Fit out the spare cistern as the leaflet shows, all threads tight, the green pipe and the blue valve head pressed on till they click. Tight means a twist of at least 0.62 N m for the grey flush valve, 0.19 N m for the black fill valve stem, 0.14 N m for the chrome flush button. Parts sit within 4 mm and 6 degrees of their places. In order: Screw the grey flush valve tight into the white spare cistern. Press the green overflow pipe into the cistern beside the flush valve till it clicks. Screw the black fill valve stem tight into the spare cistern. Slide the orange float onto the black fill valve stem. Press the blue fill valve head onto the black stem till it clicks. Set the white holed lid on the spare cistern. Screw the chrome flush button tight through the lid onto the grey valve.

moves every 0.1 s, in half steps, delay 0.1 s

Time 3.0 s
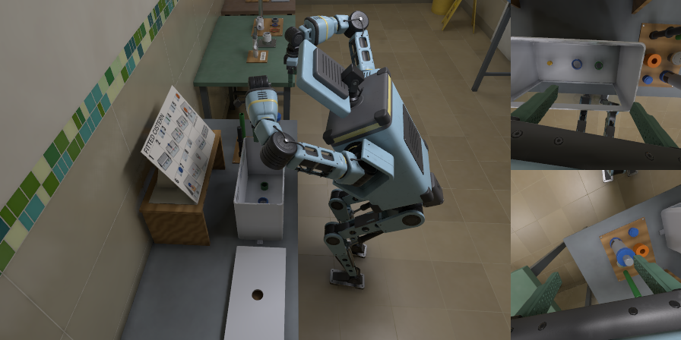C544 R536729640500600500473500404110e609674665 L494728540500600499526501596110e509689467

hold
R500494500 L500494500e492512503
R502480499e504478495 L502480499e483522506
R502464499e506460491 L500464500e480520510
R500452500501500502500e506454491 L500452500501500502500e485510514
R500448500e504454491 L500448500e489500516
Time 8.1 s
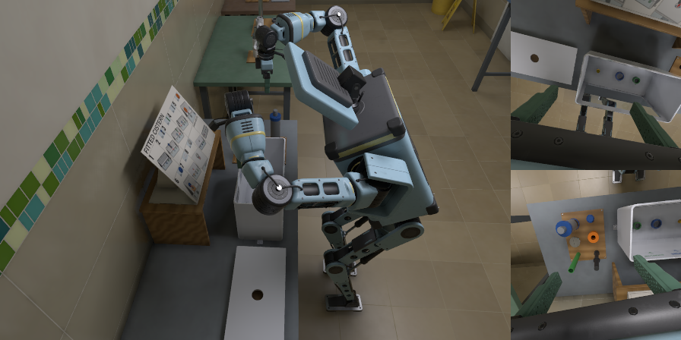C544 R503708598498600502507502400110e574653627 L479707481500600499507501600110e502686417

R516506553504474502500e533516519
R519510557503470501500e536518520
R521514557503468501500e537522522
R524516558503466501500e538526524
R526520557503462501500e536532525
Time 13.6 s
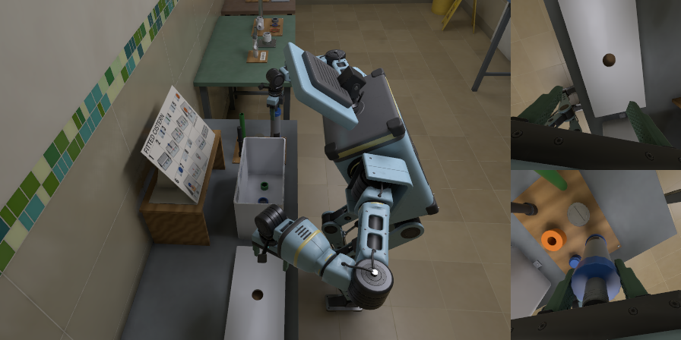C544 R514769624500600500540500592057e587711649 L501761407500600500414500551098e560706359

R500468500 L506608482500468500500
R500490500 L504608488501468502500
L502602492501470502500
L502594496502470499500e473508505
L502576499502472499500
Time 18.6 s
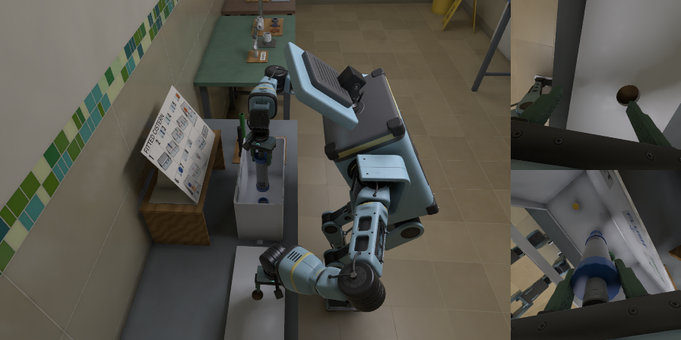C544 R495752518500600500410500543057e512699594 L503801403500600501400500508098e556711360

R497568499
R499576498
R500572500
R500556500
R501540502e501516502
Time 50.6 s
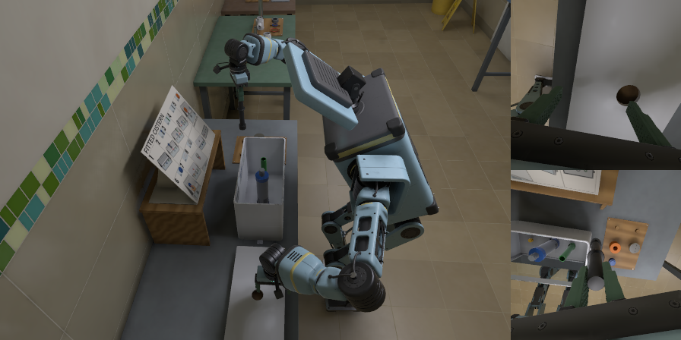C544 R474711575500600501471499596021e532681619 L503801403500600501400500508098e556711360

R521500393499476498500e469488453
R522498395500476500500e468488449
R522502395500476500500e467490443
R524504394500476500500e469490439
R523506392498476501500e469492435
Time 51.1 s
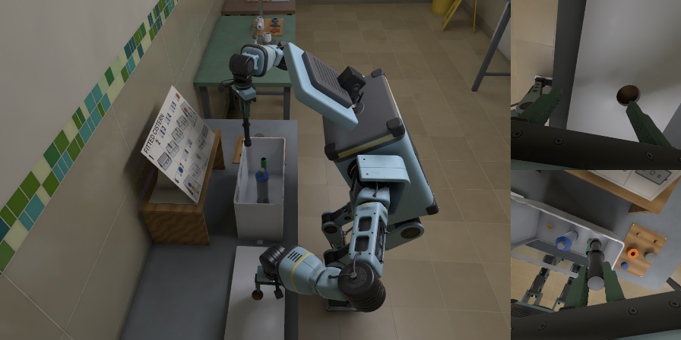C544 R481711543500600501448499585021e523678606 L503801403500600501400500508098e556711360

R522510395498476501500e471492431
R522518395500474500500e473496425
R521526397500474500500e474502424
R521534400500476500500
R519544406500476500500
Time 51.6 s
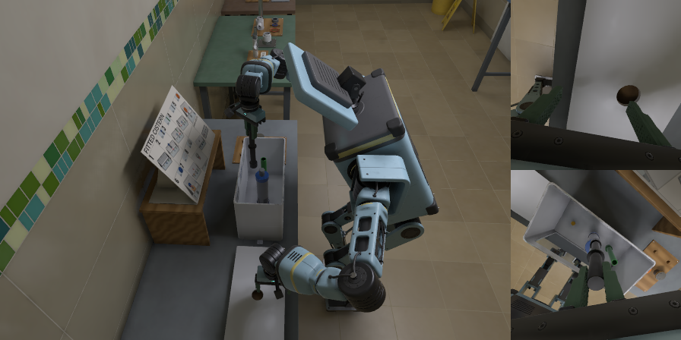C544 R487716514500600501429499570021e515677586 L503801403500600501400500508098e556711360

R518560411497476499500
R515570422498476501500e483532442
R514584435500476500500e486538450
R511592449500476500500e485554460
R507596465500476500500
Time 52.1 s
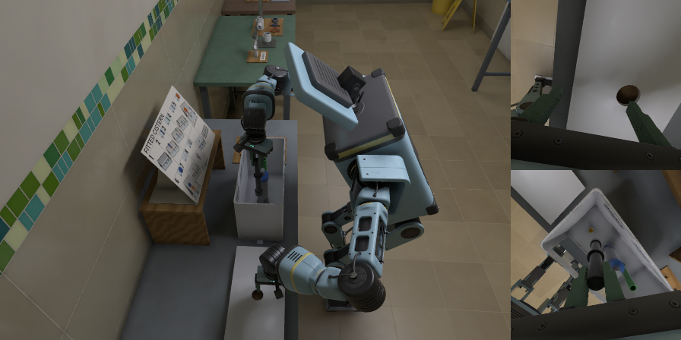C544 R492735492500600500414500552021e510685568 L503801403500600501400500508098e556711360

R503590479500476500500
R503574489500478500500
R501554494500480500500
R499528498498488501500
R500510500
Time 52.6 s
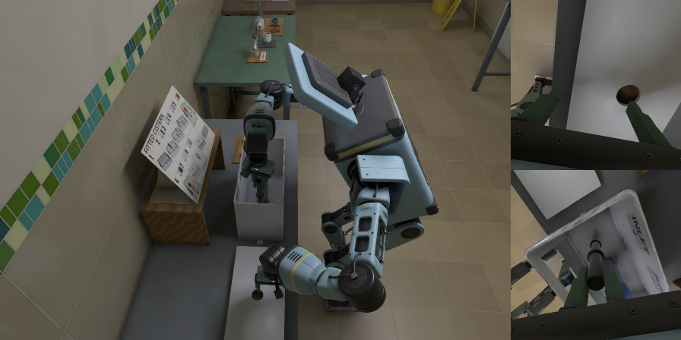C544 R492755487500600500406500533021e507699563 L503801403500600501400500508098e556711360

R501500502500500500500
hold
R500502500
R500518500
R500536500501500497500
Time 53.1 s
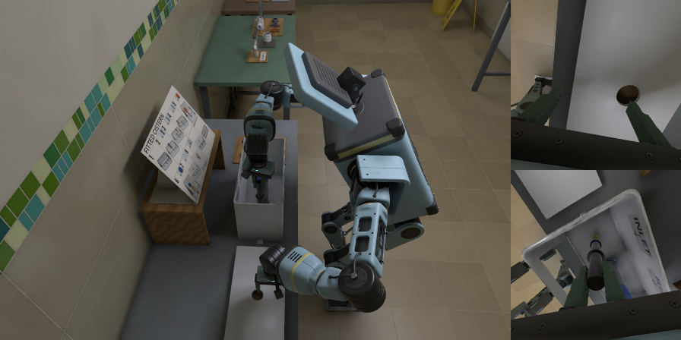C544 R492757487500600500405500532021e507700564 L503801403500600501400500508098e556711360

R498550501e499522498
R498558501
R500554500
R500546500
R500532500
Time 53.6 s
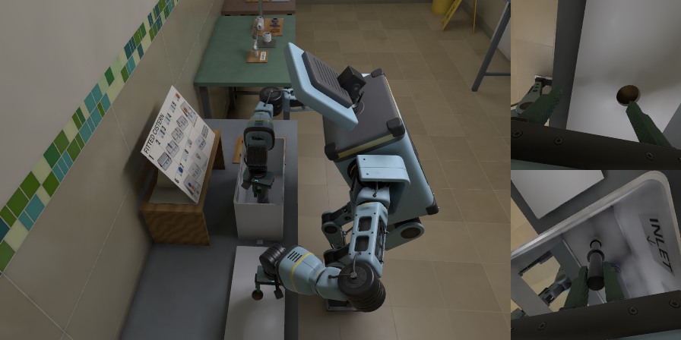C544 R493770488501600500405501532021e507707563 L503801403500600501400500508098e556711360

R500526500
R500524500
R500522500
R500512500
hold
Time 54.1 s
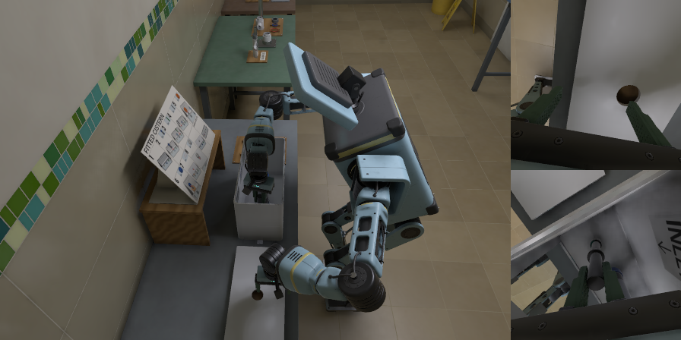C544 R493777487501600500405500532021e507711563 L503801403500600501400500508098e556711360

hold
R498504501502546499500e500498500
R499502503502592499500
R499502503502608499500
R499502503502610499500e500498500
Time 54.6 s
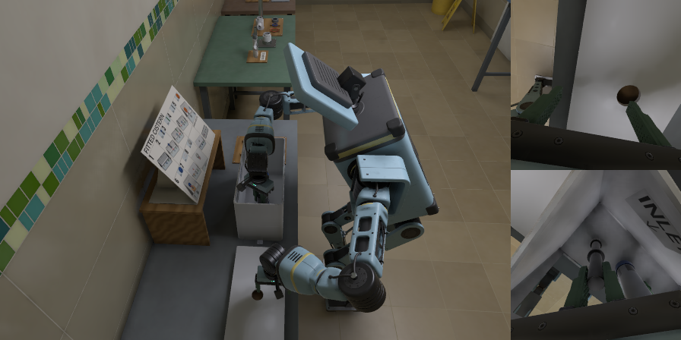C544 R493777487501600500428500569021e507711563 L503801403500600501400500508098e556711360

R499502503502610499500
R499502503502612499500
R502502503502610499500e500502500
R502502503502610499500
R502502503502610499500
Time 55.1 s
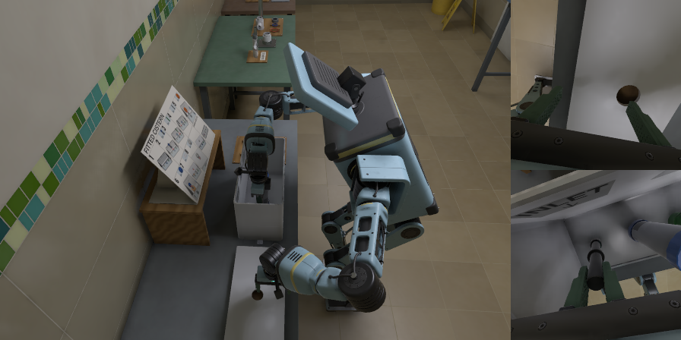C544 R493777487500600500524500597021e507711563 L503801403500600501400500508098e556711360

R502502503503610498500e500502496
R502502503503610498500
R504502502503610498500
R504502502503610498500e501500497
R504502502503612498500
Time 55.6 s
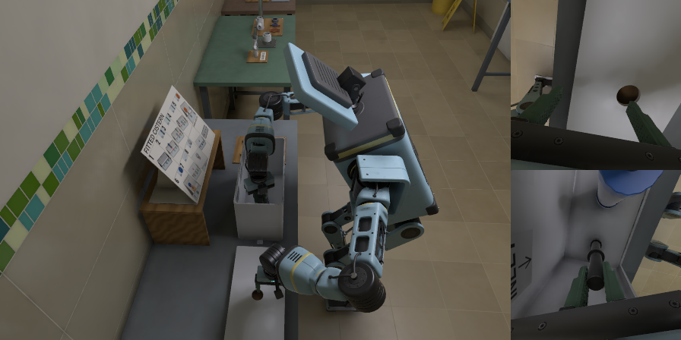C544 R493777487500600500596500528021e507712563 L503801403500600501400500508098e556711360

R503502501503610498500
R503502501503610498500e501504497
R503502501502610499500
R504502500502608499500e501502497
R503502501501610497500
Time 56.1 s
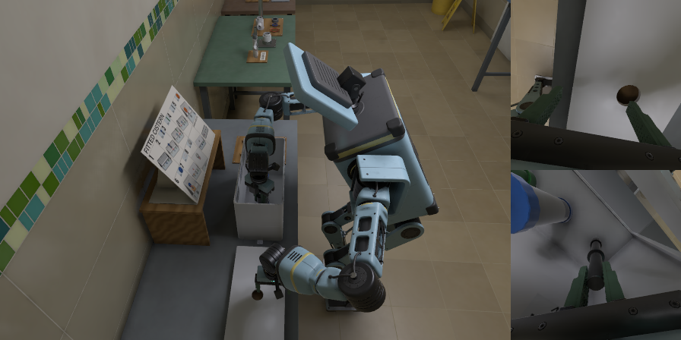C544 R493777487500600500572500431021e507713563 L503801403500600501400500508098e556711360

R502502499501608497500
R502502499501610497500e500502496
R502502499501610497500
R502502499501610497500
R502502499502610499500
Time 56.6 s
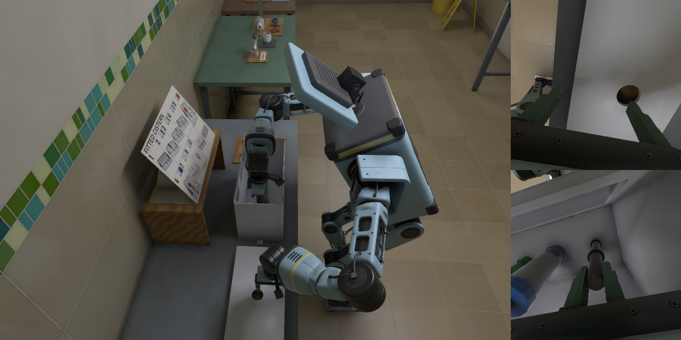C544 R493777487500600500477500403021e507713563 L503801403500600501400500508098e556711360

R502502499502610499500e501504497
R500502500502610499500
R500502500502608499500
R500502500502602499500e501502502
R500502500502564499500
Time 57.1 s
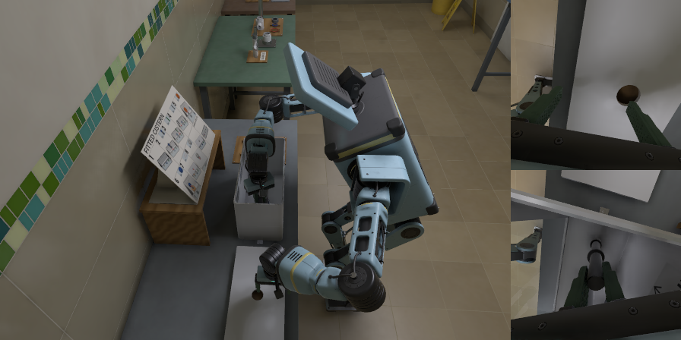C544 R493777487500600500405500470021e507715563 L503801403500600501400500508098e556711360

hold
hold
hold
R500502500500500500510
R500502500500500500509
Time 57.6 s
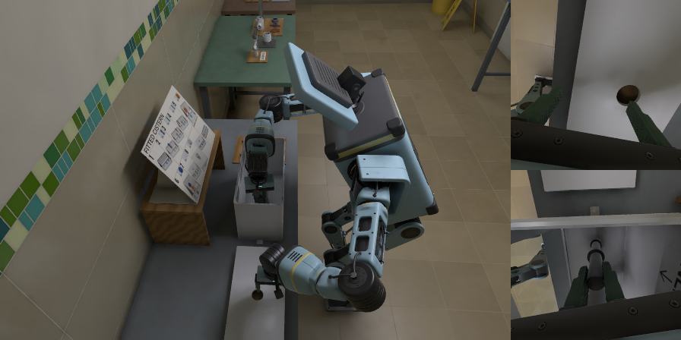C544 R493777487500600500401500488021e507715563 L503801403500600501400500508098e556711360

hold
hold
R500500500500476500500
R500500500499434498500
R500500500499404498500
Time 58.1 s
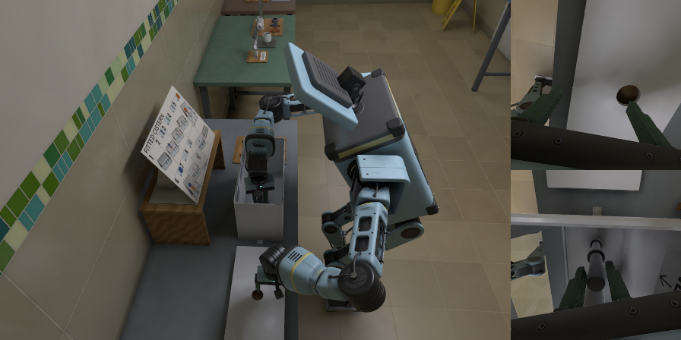C544 R493777487500600500403500475030e507715563 L503801403500600501400500508098e556711360

R498500501500396500500e499492498
R500498500500396500500
R500498500500396500500
R500500500499396498500e500494500
R500500500499396498500
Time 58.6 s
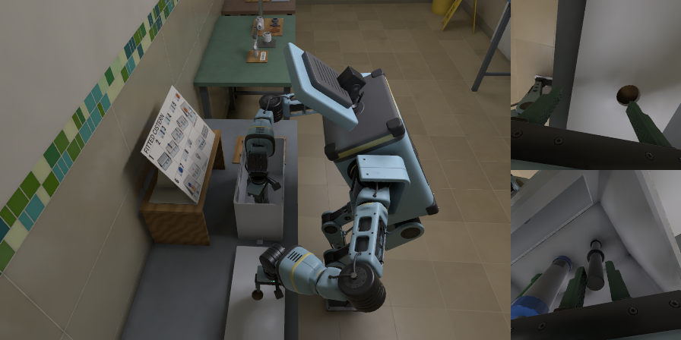C544 R493777487501600500468501405030e507715563 L503801403500600501400500508098e556711360

R500500500500396500500
R502500499500396500500e500494500
R500500500499396498500
R500500500499396498500
R501500502500394500500e499494498
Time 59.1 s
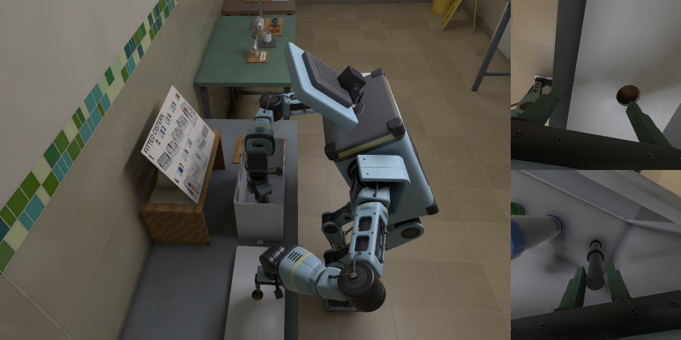C544 R493777487501600500561500421030e507713563 L503801403500600501400500508098e556711360

R500500500498396501500
R500498500500396500500
R500500500500394500500e500494500
R500500500499396498500
R500500500499396498500
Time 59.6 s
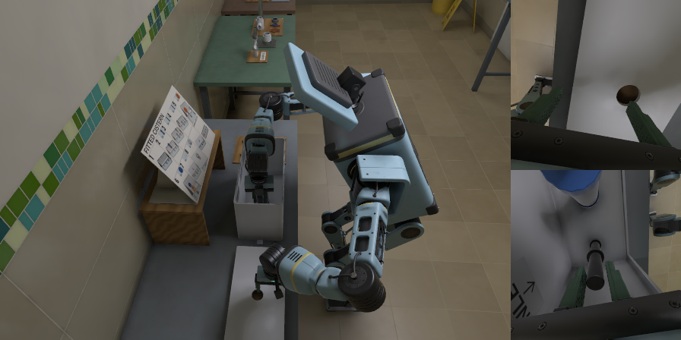C544 R493777487501600500600499509030e507712563 L503801403500600501400500508098e556711360

R500500500500396500500e500496500
R501500502500396500500
R500498500500394500500
R500500500499396498500e500496500
R500500500499418498500
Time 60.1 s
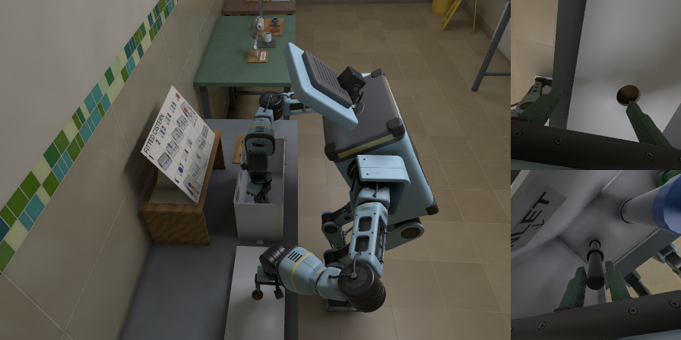C544 R493777487501600501556499583030e507712563 L503801403500600501400500508098e556711360

R500500500500462500500
hold
hold
R500500500498500501470
hold
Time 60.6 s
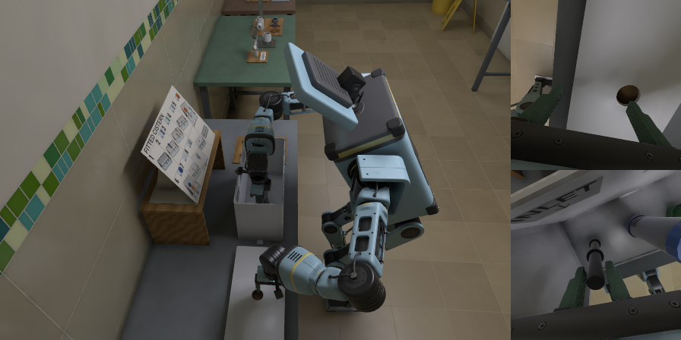C544 R493777487501600501522499597027e507711562 L503801403500600501400500508098e556711360

R500500500500500500500
hold
R500500500500524500500
R500500500500566500500
R500500500500594500500e500498500
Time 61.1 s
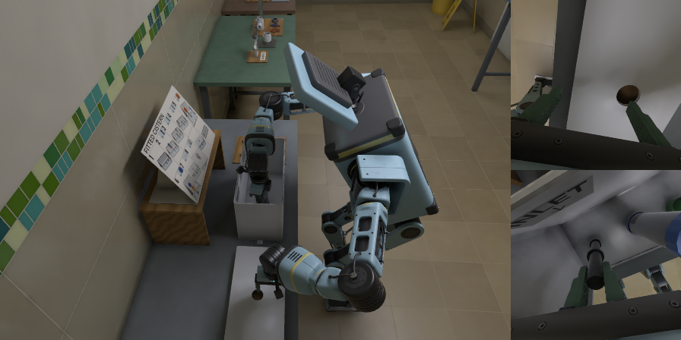C544 R493777487501600500536499593021e507711563 L503801403500600501400500508098e556711360

R499500503500602500500
R501500502502604499500
R501500502502606499500e500502500
R501500502502606499500
R501500502503604501500
